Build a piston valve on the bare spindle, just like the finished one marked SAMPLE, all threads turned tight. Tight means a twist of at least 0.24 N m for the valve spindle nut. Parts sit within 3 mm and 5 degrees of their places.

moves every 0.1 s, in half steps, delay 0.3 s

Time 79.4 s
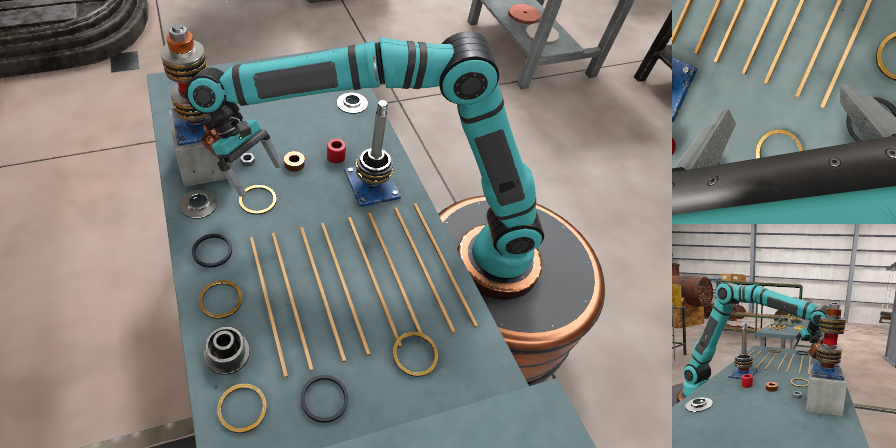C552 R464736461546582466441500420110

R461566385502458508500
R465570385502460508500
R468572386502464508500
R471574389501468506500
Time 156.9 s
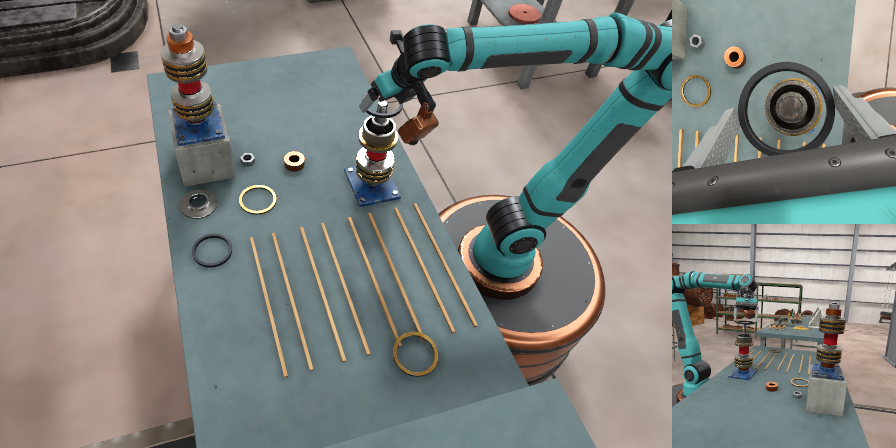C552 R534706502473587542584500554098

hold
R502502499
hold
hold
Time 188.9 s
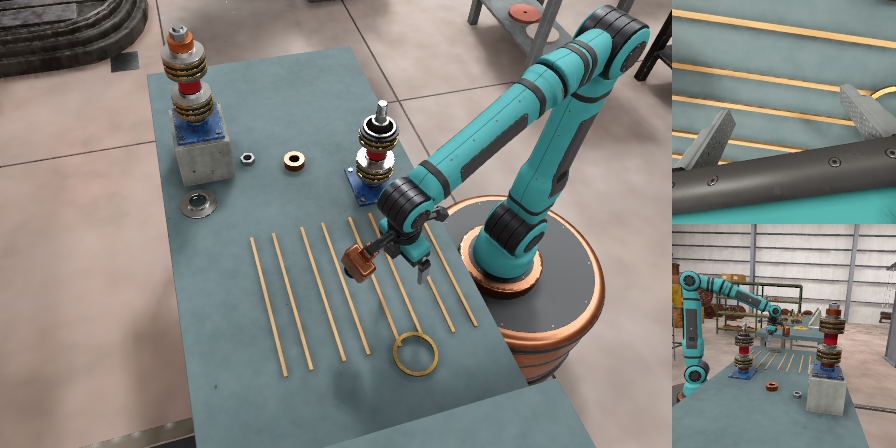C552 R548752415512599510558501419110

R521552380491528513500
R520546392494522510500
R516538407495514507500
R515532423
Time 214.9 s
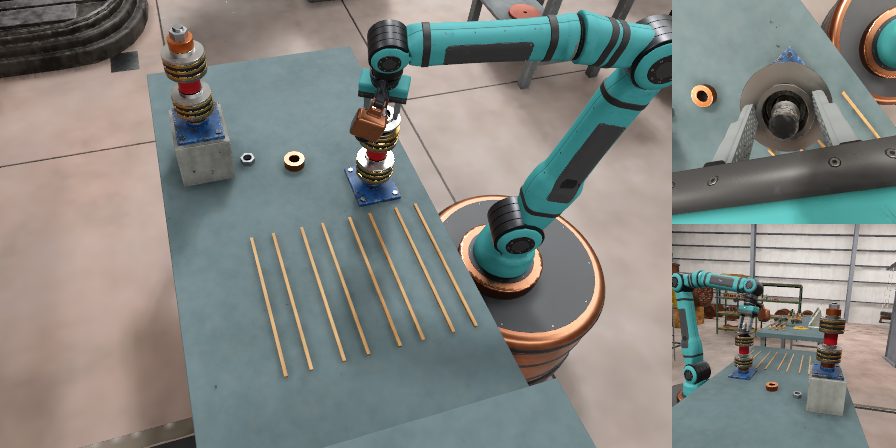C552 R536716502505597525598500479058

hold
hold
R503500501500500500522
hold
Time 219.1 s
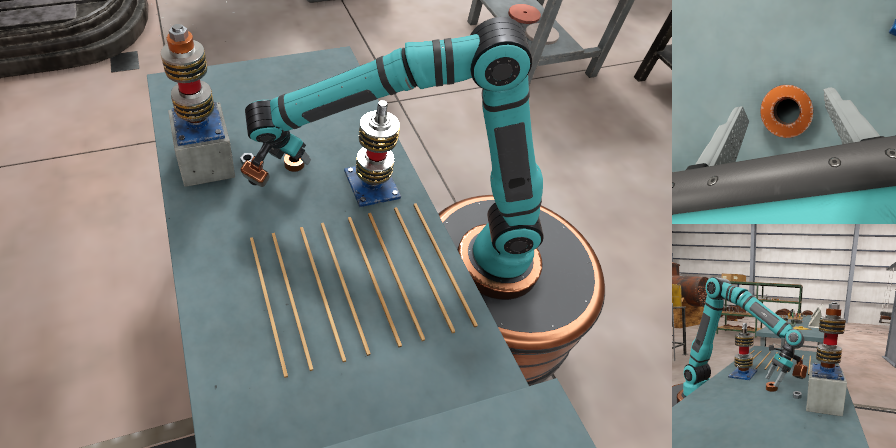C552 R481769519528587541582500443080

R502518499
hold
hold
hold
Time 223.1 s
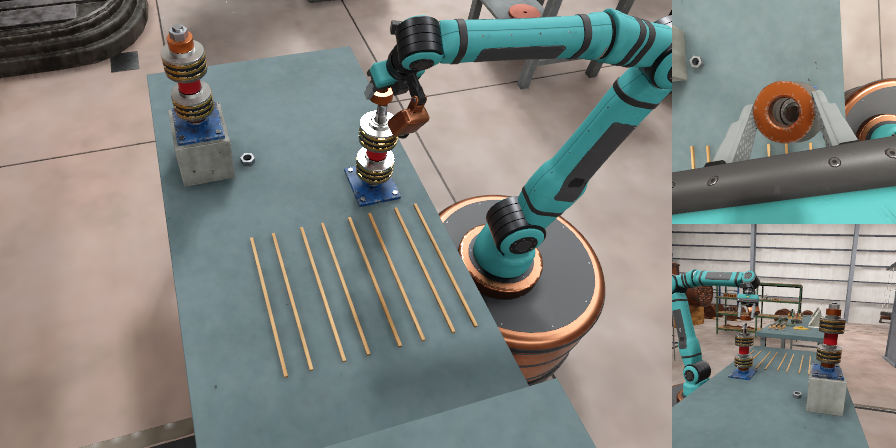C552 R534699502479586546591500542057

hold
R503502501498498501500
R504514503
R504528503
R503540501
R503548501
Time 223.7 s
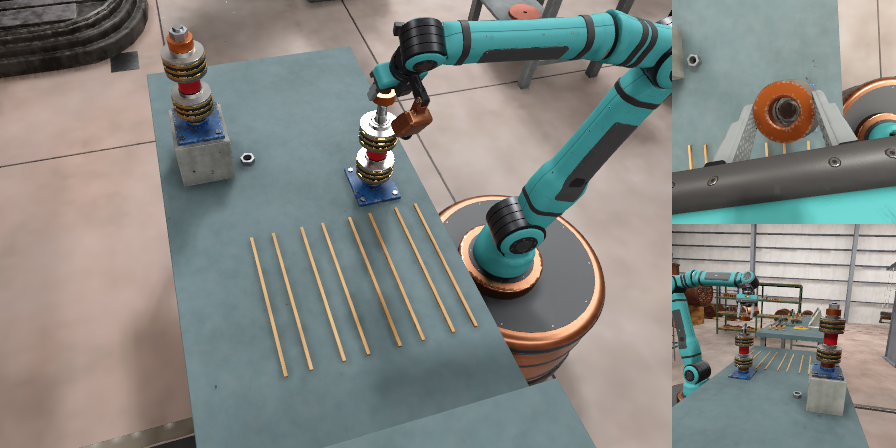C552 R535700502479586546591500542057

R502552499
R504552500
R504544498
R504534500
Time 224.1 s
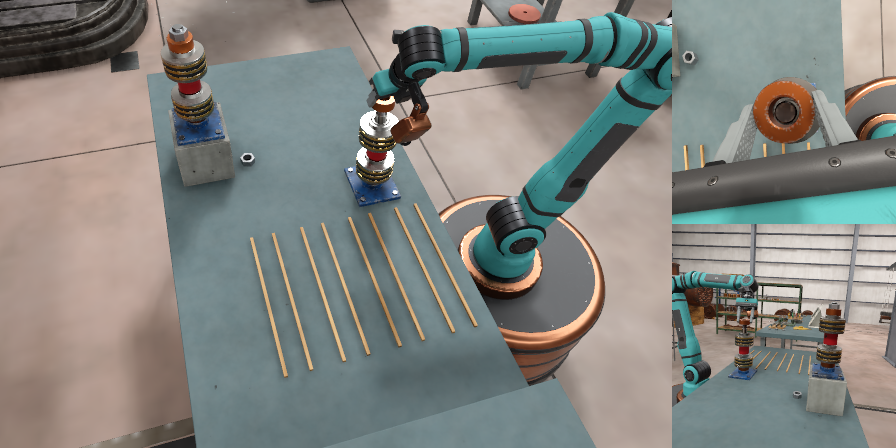C552 R535706502478587545590500543057

R502524499
R503514501
R503506501
hold
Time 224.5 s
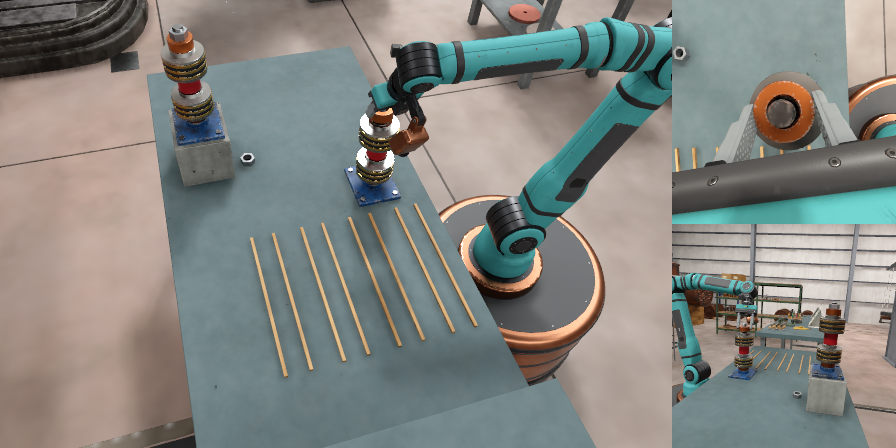C552 R535714502478587545590500543057

hold
R503496501
hold
hold
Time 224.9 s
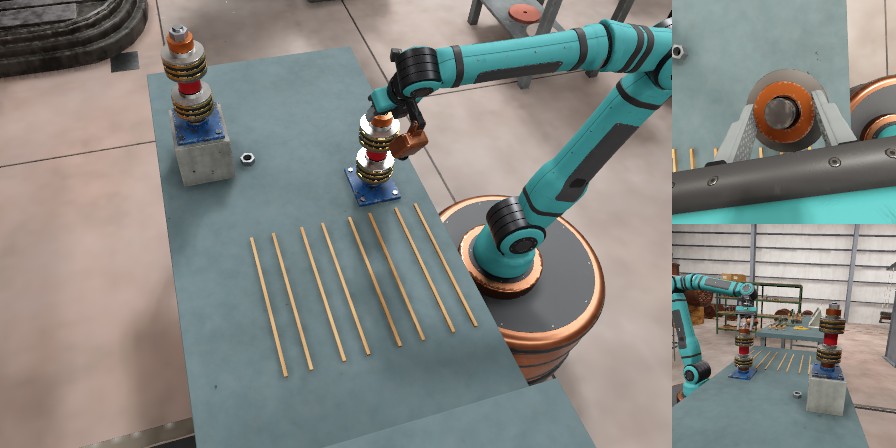C552 R535716502478587545590501543056

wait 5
R503498501500500500524
hold
hold
hold
R503494496
R509474487
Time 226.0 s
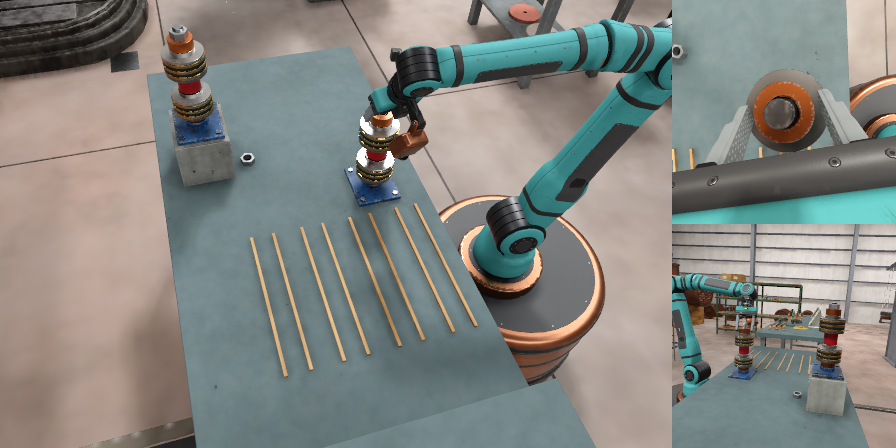C552 R535716502478587545590500543079

R510454470
R503442447500506500500
R487448428499514498500
R467474425497528499500
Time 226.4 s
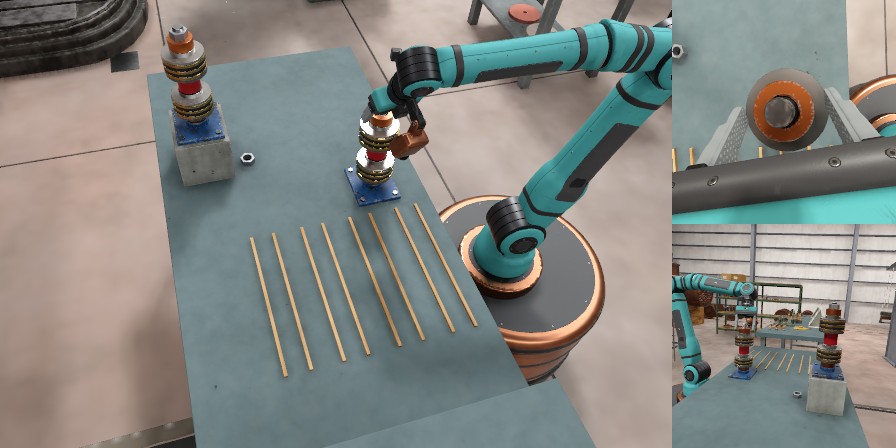C552 R535715502478587545590500543080

R455502433496540497500
R454522447495548498500
R455528460495552498500
R462528470495552498500
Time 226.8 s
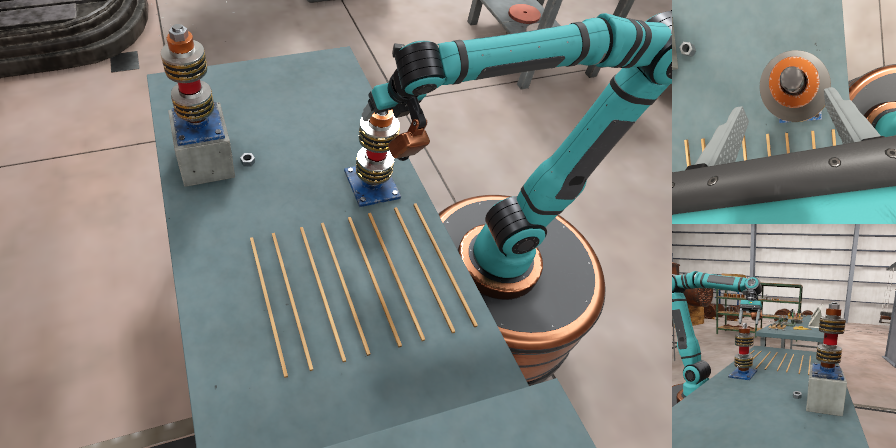C552 R534707492481587546593500537080

R466526477496552500500
R468524480496552500500
R470524484496552500500
R469524487496552500500
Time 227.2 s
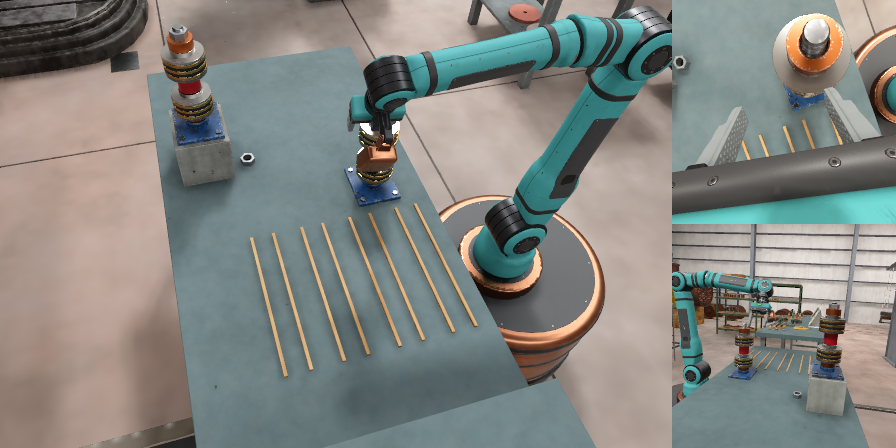C552 R526711485495588547599500511080

R468526489496552500500
R469526491496552502500
R467524492496552502500
R469524496496552502500
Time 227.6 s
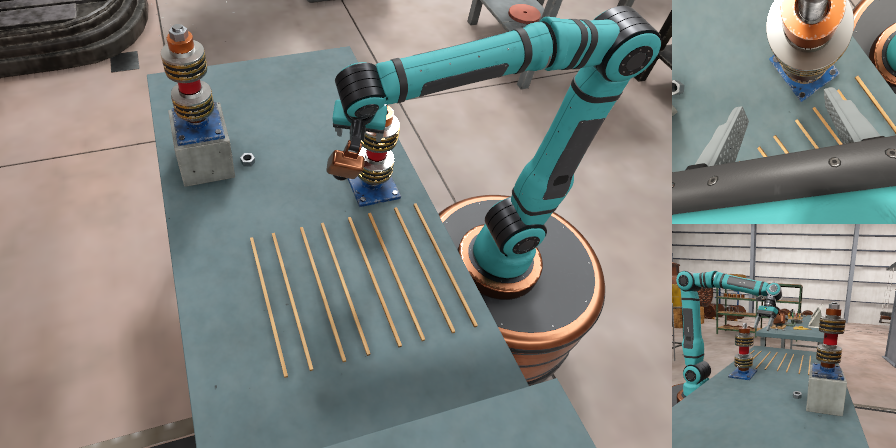C552 R521715482508589544598500482080

R465524497496550502500
R466524499496550502500
R467526501497552504500
R465524502497552504500
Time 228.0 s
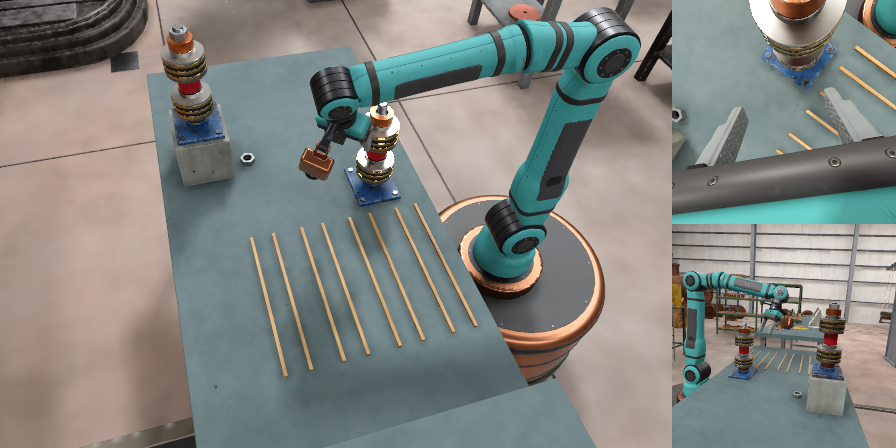C552 R516719481520590538589500454080

R465526502497552504500
R466524504499552503500
R466524504498552501500
R467524505498552501500
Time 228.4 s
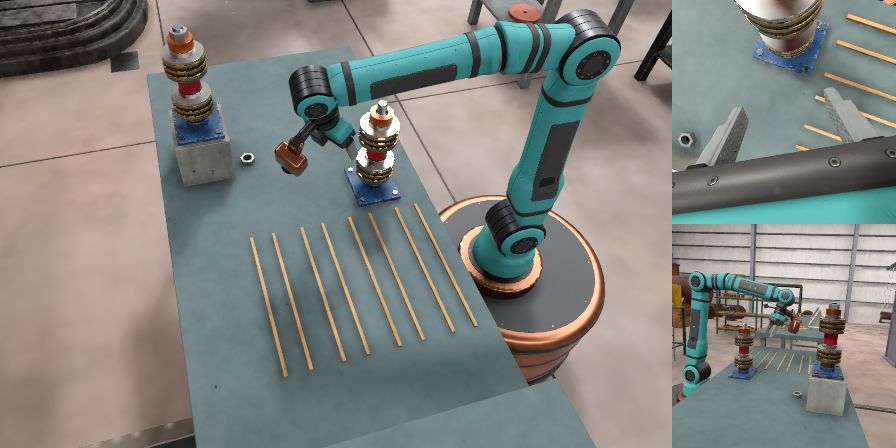C552 R510723481528591530572500431080

R465524506498552501500
R465524506499550503500
R463524507501550502500
R464524504501552502500
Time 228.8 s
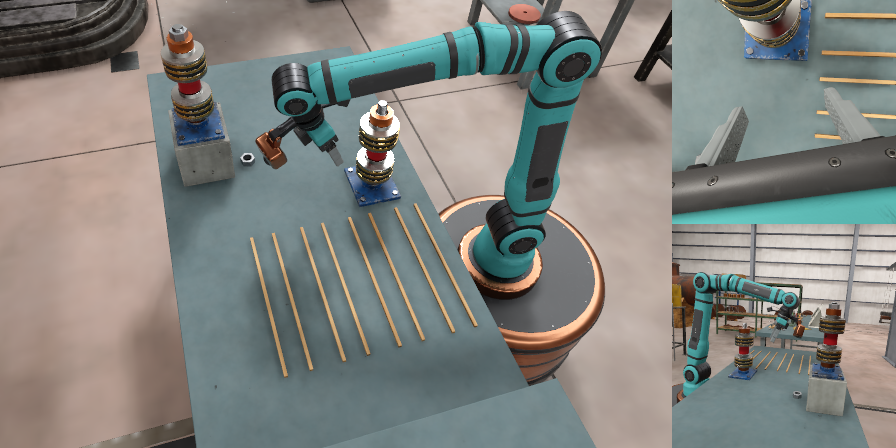C552 R504728481534592520550500413080

R462524505501552502500
R462522505499552503500
R463522507498552501500
R463524507500552500500
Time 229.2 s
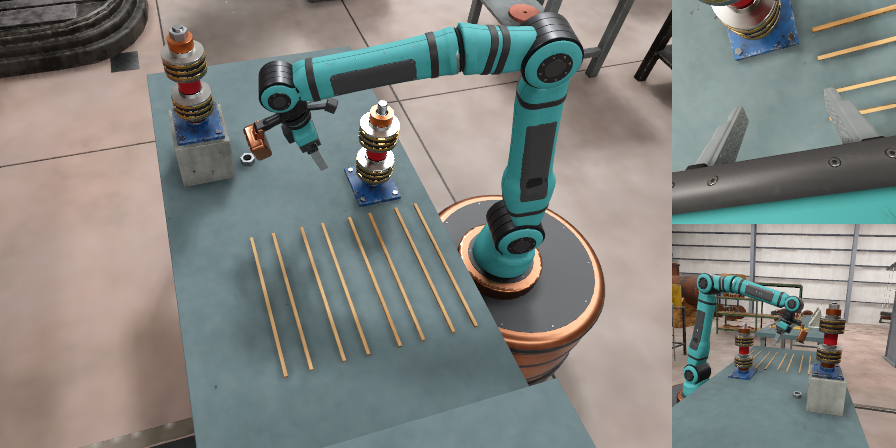C552 R498732482538592509523500403080

R463524507500552500500
R463524507500552500500
R464522509500552500500
R465522511500552500500
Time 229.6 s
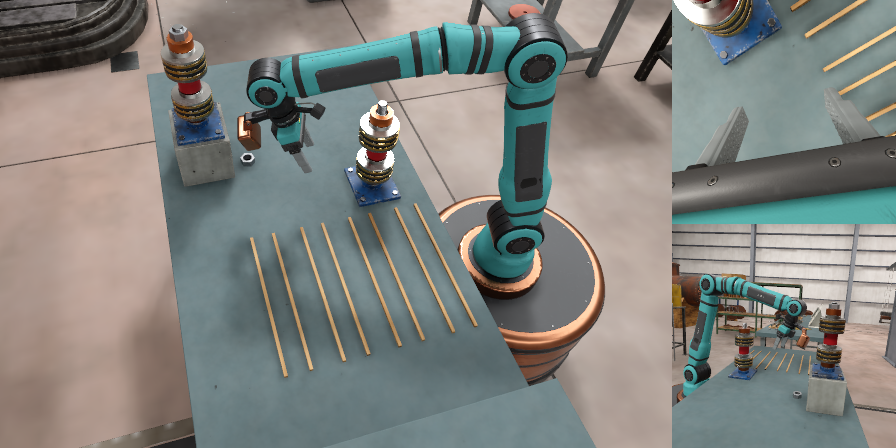C552 R492736483538592498494500400080

R463522512500552500500
R464524513499552498500
R464524513499550498500
R465522515499550498500
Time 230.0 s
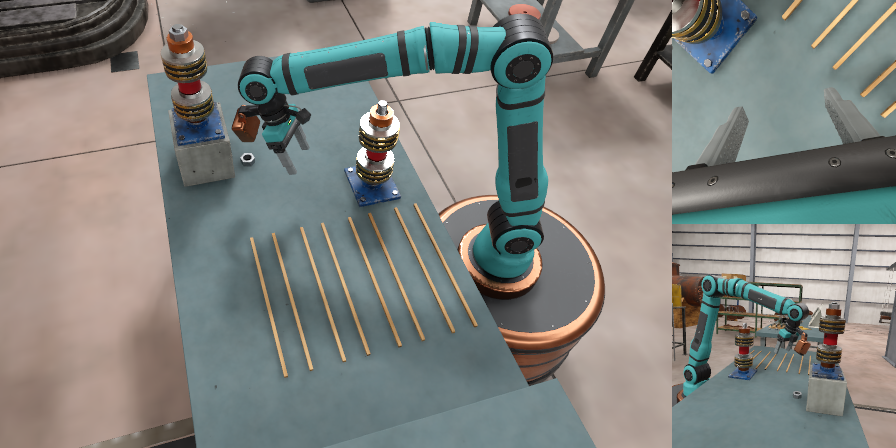C552 R486740485536592487466500406080

R464522518499552498500
R464522518497552499500
R465522520497552499500
R466520521497552499500
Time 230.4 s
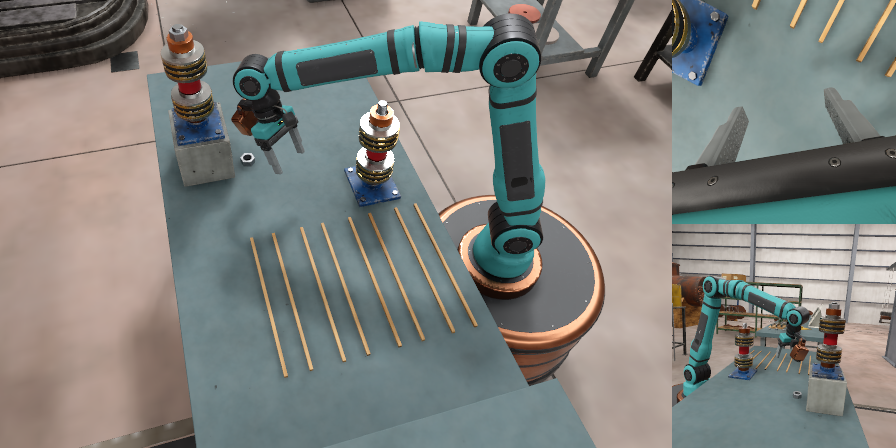C552 R480744487532592477441500419080

R466520521497552499500
R467520523497552499500
R467520523497552499500
R468520525497552499500
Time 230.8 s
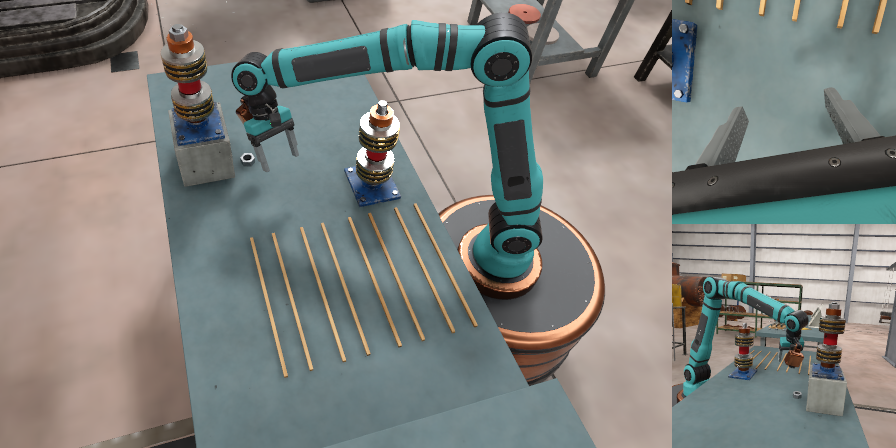C552 R474748490525591467420500439080

R469520527497552499500
R469520527496552500500
R467520528496552500500
R468518529496552500500
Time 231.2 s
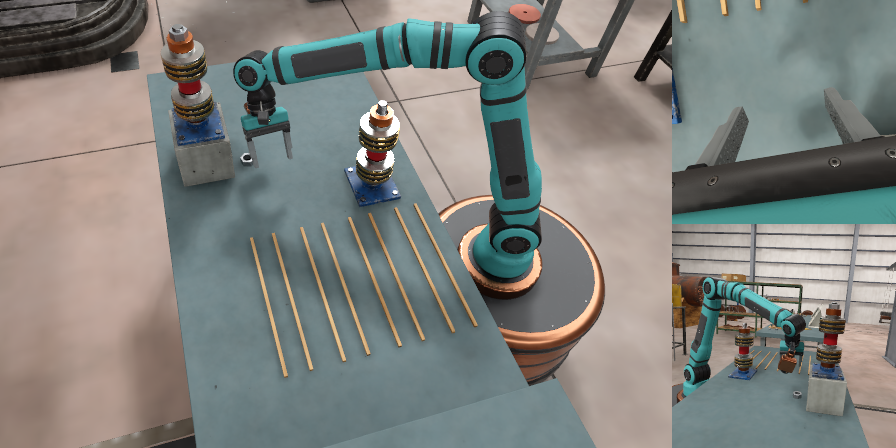C552 R468752495515590460406500465080

R468518529496552500500
R467520532496552502500
R465522538496552502500
R462524541496552502500
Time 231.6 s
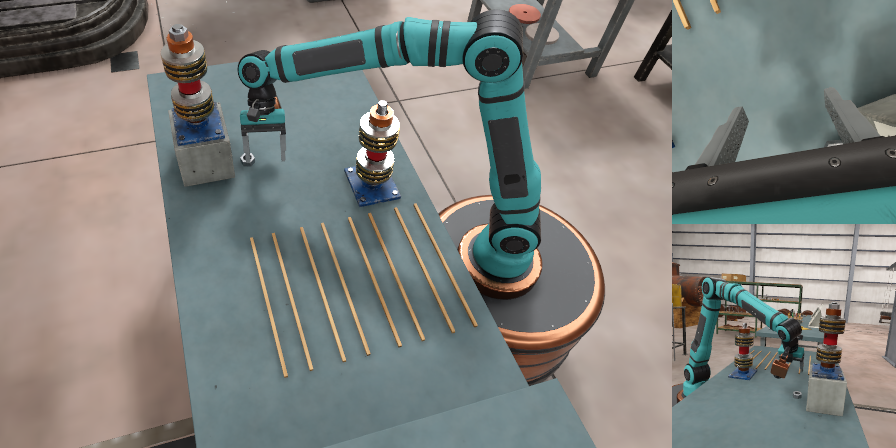C552 R463755499504589455400500493080

R462524544495548503500
R474518533496534502500
hold
R496502506
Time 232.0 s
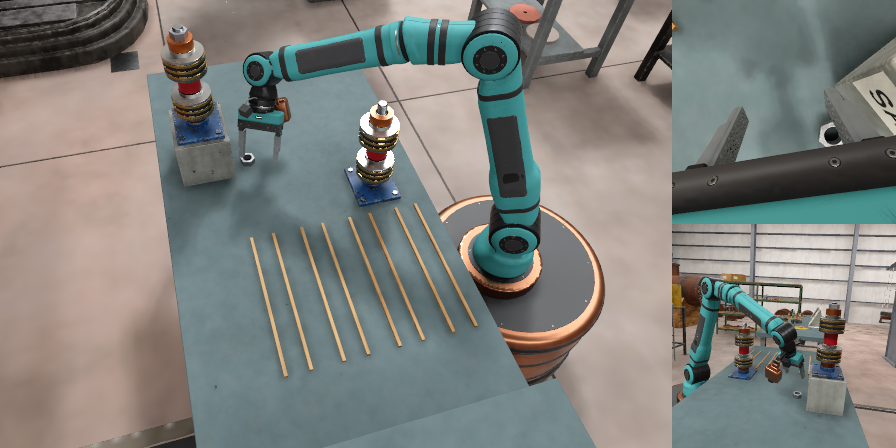C552 R457759505490588454402500521080

R500498500
hold
hold
hold
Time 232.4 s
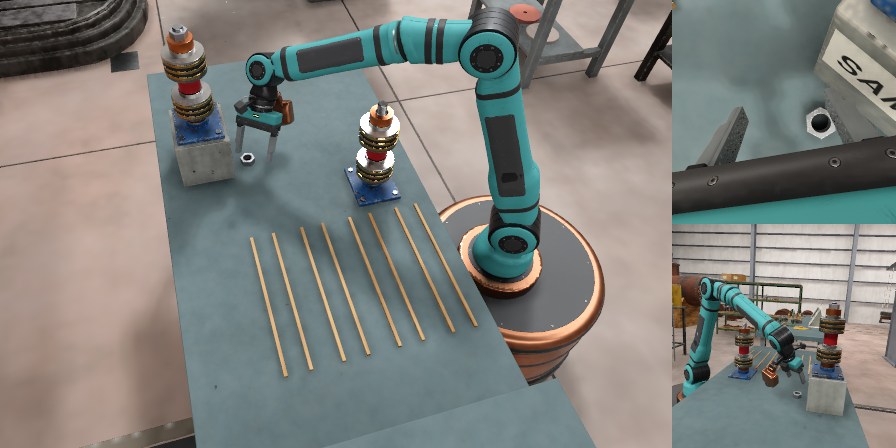C552 R454762509483587454406500535080

hold
hold
R503496496
hold
hold
R502496499
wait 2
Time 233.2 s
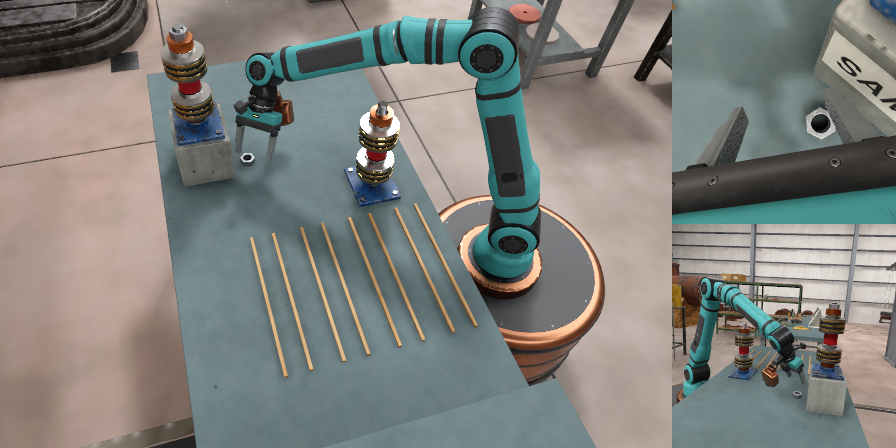C552 R453762509483587454407500536080

R493504513500506500500
R478512531498518501500
R466522548499524503500
R462526555499522503500
R472520543
R484510526
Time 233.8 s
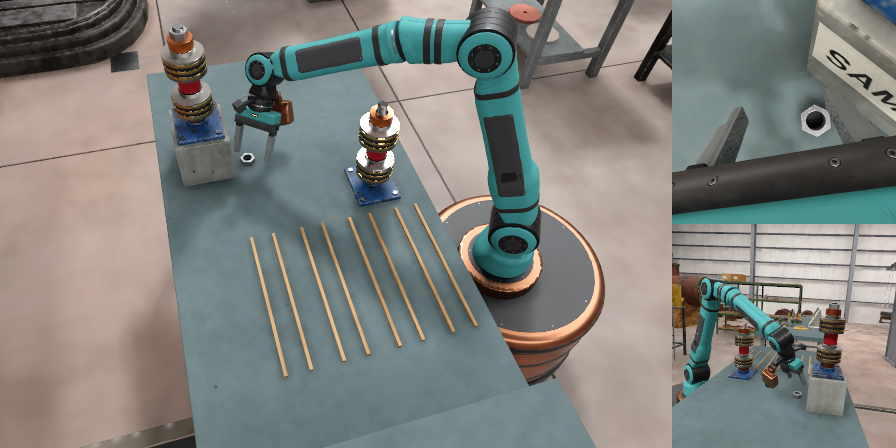C552 R452763511481587455408500540080

hold
hold
hold
R500500500500502500480
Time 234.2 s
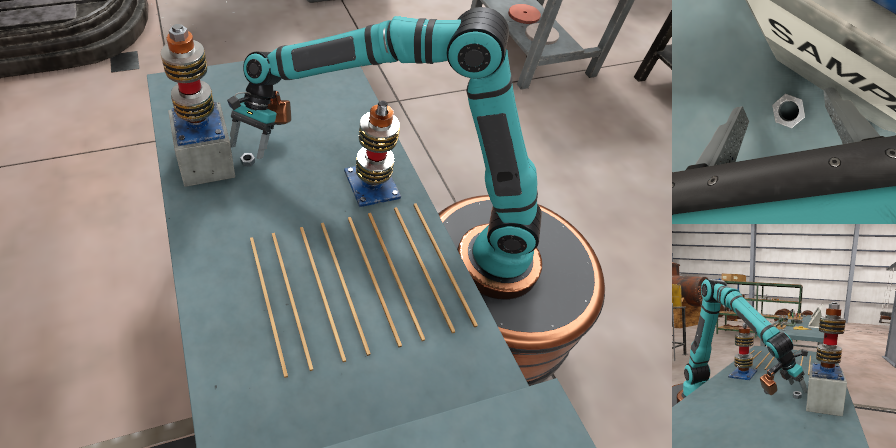C552 R447766518477587456412500547080

R500510500
R500520500500506500500
R502528499
R502530499
R502532499
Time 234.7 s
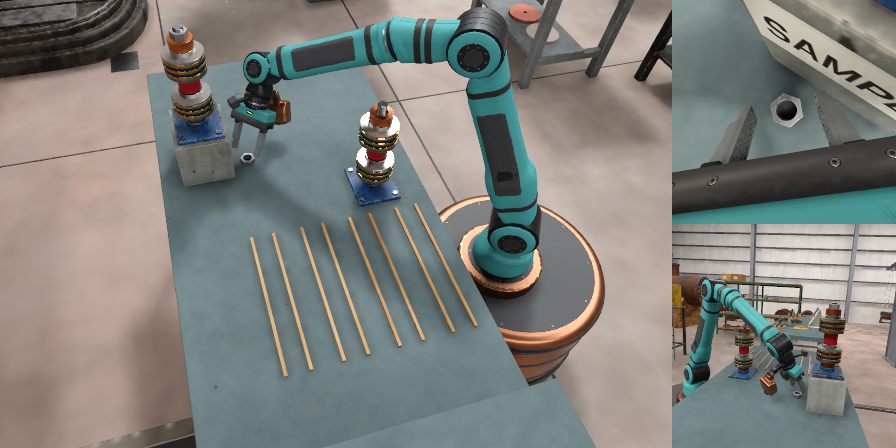C552 R447767518476587456412500547060

R502530499
R502522499
hold
hold
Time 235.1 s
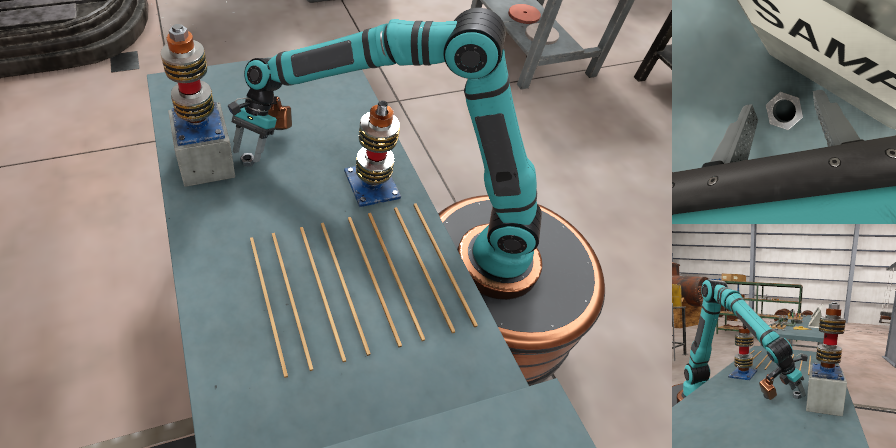C552 R447772518475587457413500549060

hold
hold
R502498499500500500461
hold
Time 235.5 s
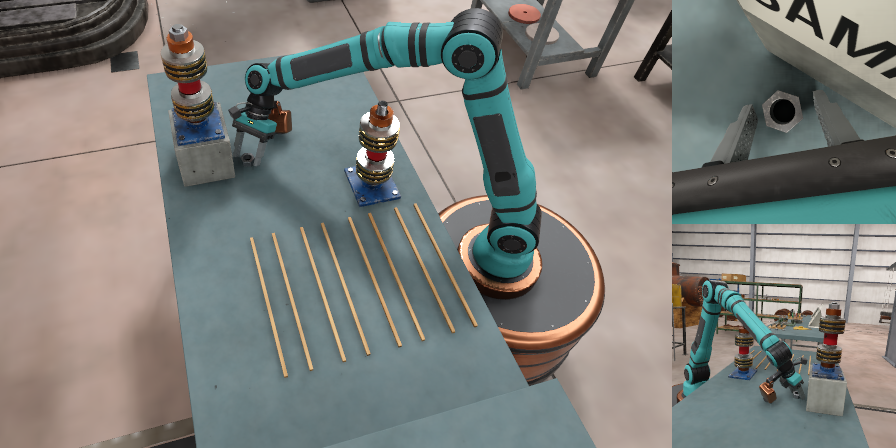C552 R447775518475587457413500549060

hold
R502496499
hold
hold
hold
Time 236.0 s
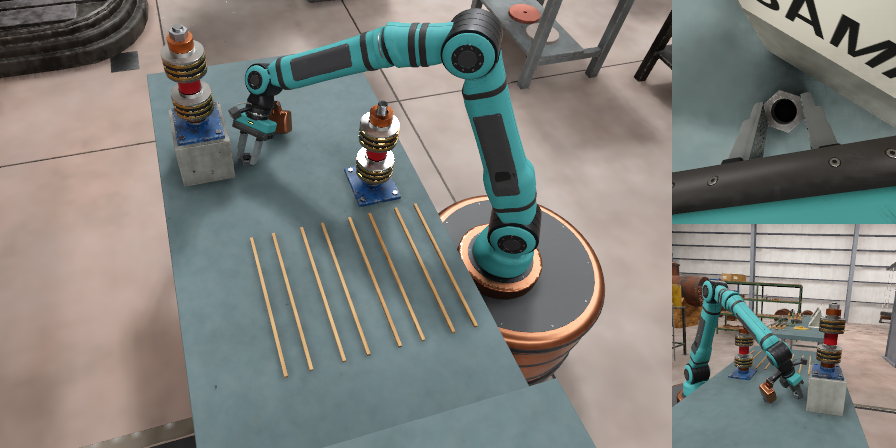C552 R447775518476587457413500549036

hold
R504482498
R506456499
R514422497500498500500
R526390494500496500500
R538370492498490501500
R548360489498484501500
R553356489498478501500
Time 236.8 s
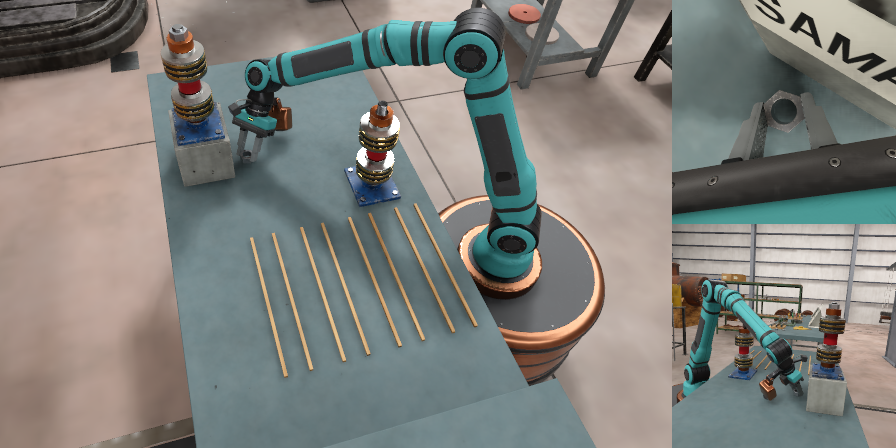C552 R447770518476587457413500549036

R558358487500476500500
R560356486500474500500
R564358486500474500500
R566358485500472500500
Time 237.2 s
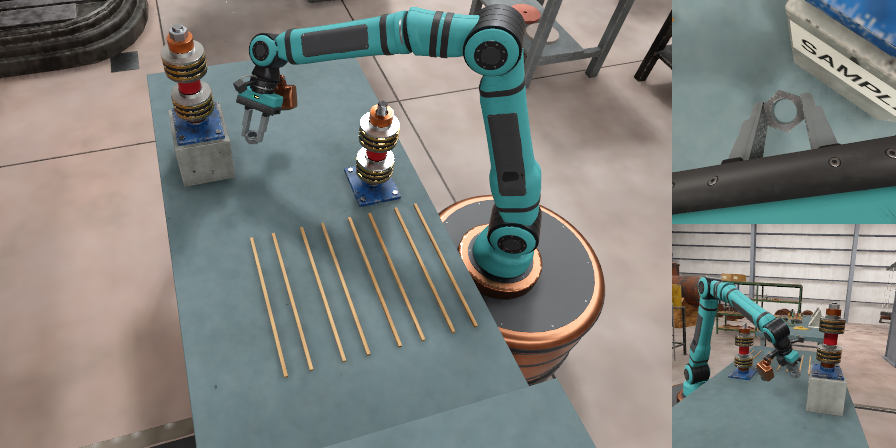C552 R454750517478586455410500543036

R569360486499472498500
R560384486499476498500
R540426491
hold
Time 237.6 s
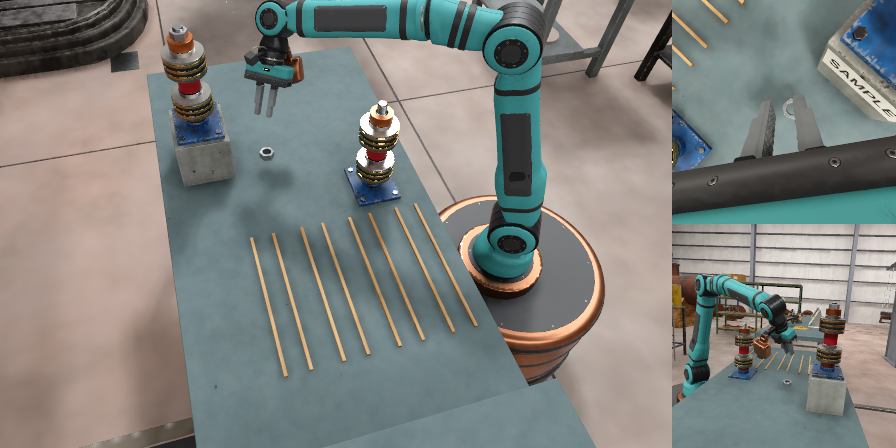C552 R463727515485587452405500530021

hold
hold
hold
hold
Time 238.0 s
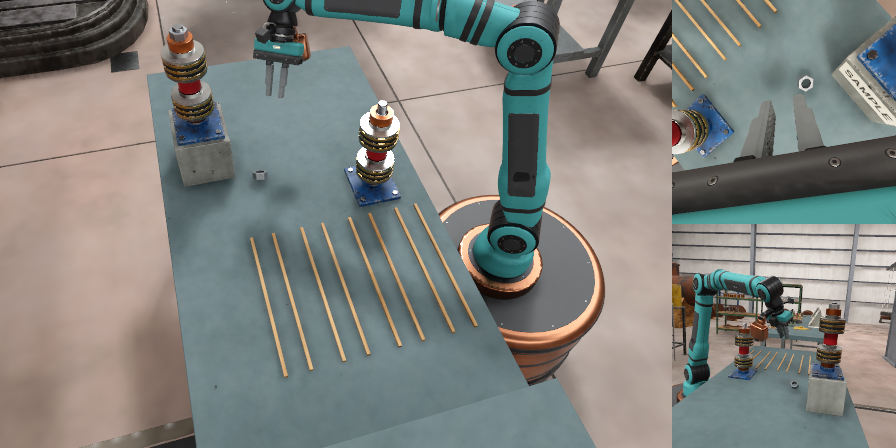C552 R470713513490587451402500520021

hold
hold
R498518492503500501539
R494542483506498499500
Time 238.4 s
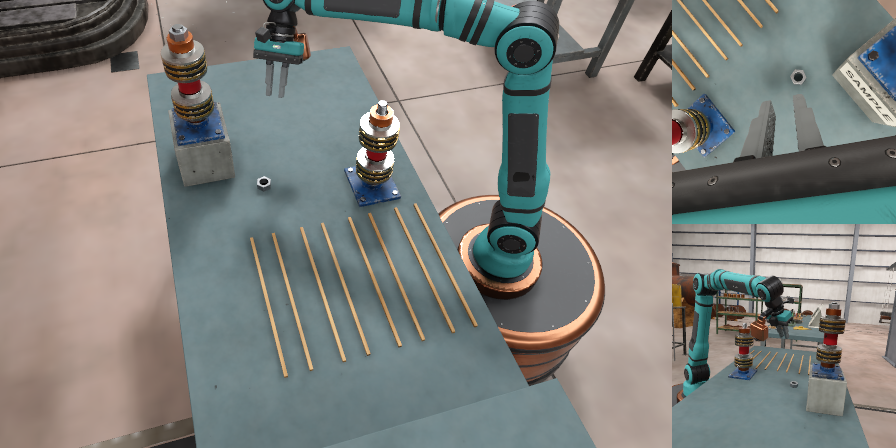C552 R470713513490587451402500520021

R490572471515494499500
R485592465525490496500
R485606461534488496500
R482614460540486496500
R483616462543486496500
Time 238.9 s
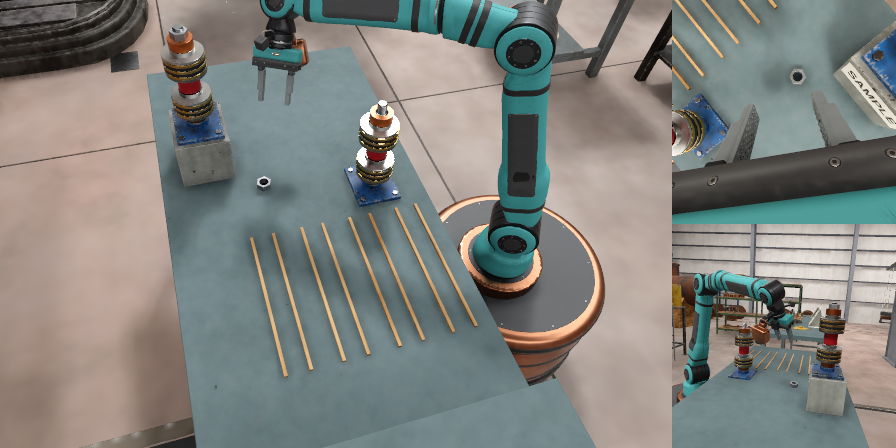C552 R469719511491588453402500519060

R483616462543484496500
R483612462541484497500
R484606463539486498500
R486594467533488499500
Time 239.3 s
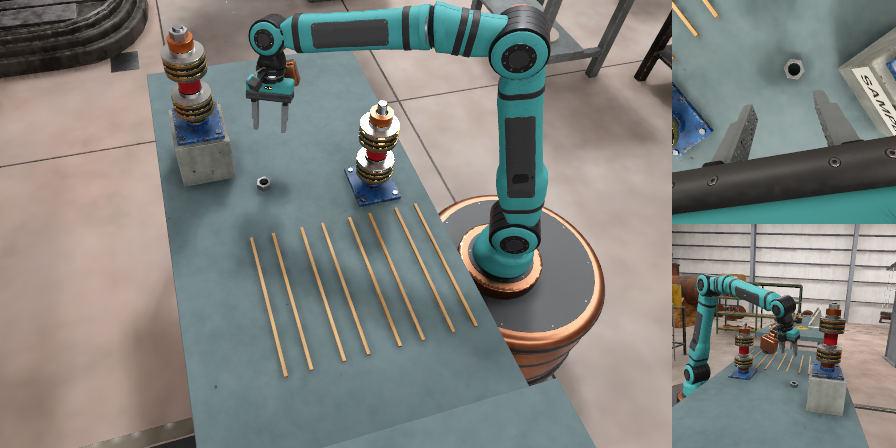C552 R466737505497596471401500512060

R487580470527490500500
R489566474
R492552479510496502500
R495532485
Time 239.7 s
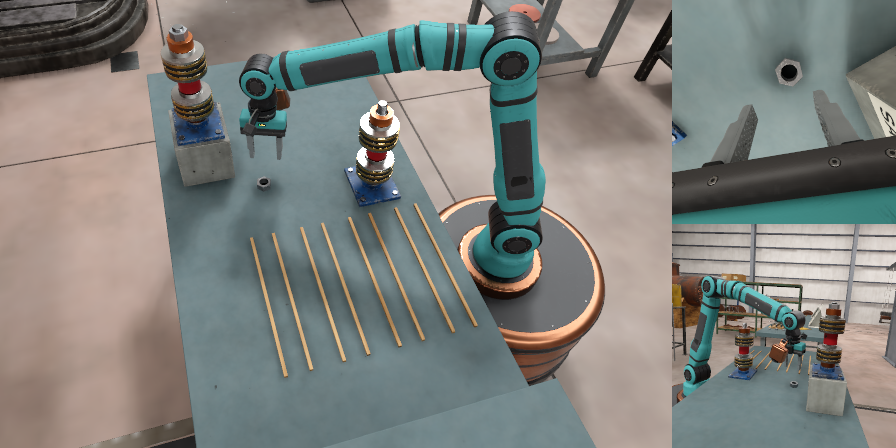C552 R463754500500600492400500504060

hold
hold
hold
hold
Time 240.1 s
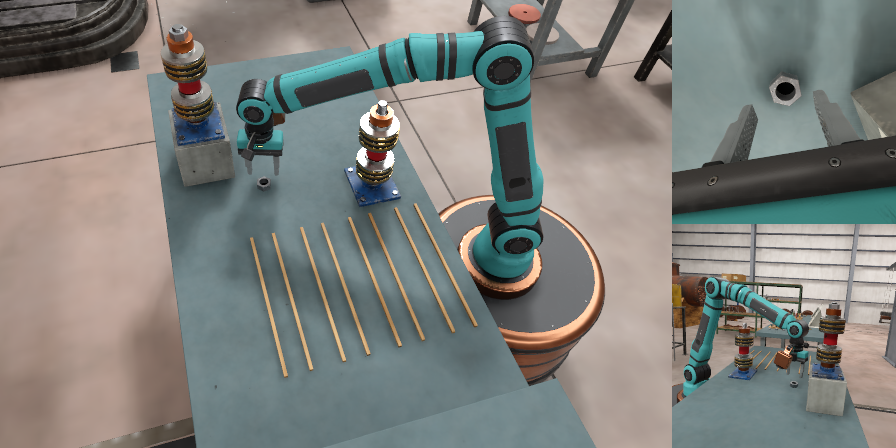C552 R461764496500600500400500500060

R501508502
R502520504
R502530504502498499500
R501532502
R501532502
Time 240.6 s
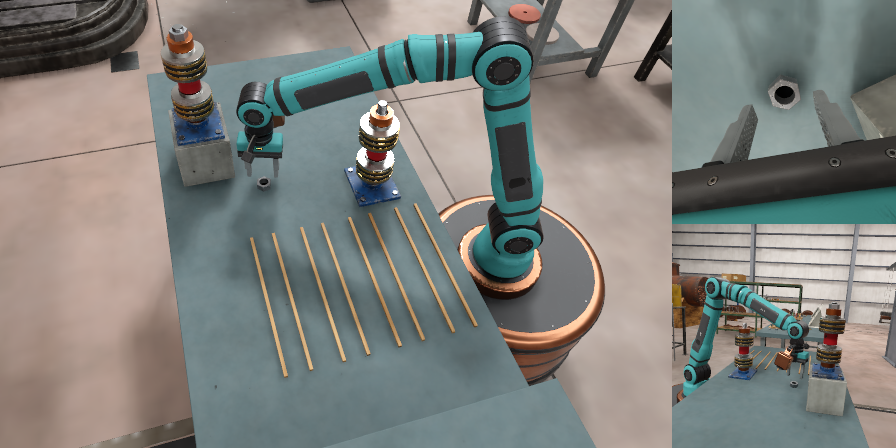C552 R461765496500600500400500500060

R502532499
R502532499
R502530499
R502522499
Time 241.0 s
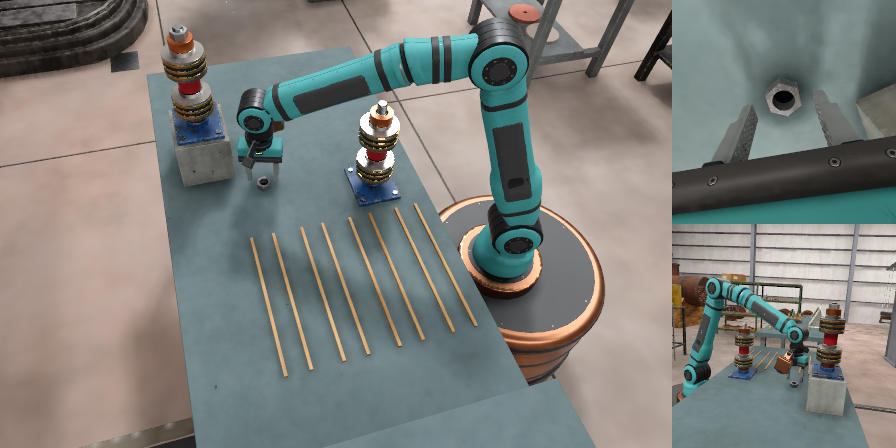C552 R461770497500600500400500500060

hold
hold
hold
hold
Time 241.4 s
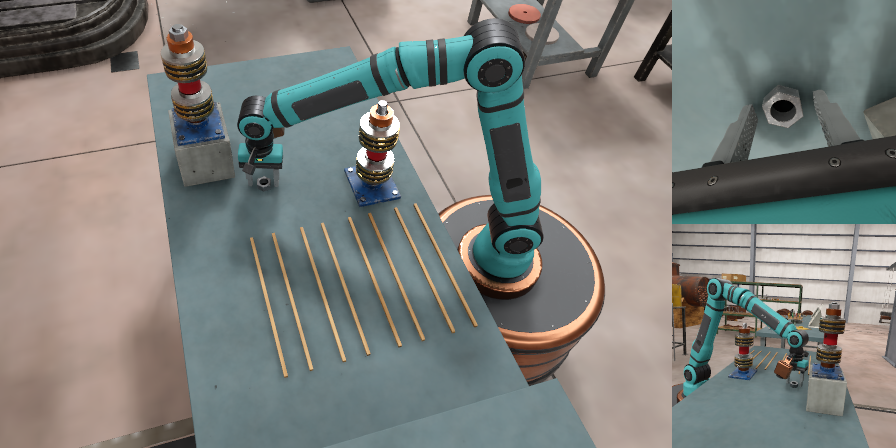C552 R461776497500600500400500500060

R502498499500500500461
hold
hold
hold
hold
